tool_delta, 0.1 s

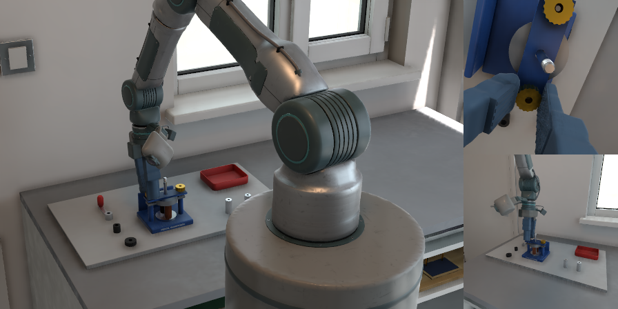R -180 870 1618, 7 99 -12, 49 -14 -86, 22. Base. Camera 977, 1 43 90, 100 -1 0

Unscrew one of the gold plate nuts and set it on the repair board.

R505499499500508442491 B500500500
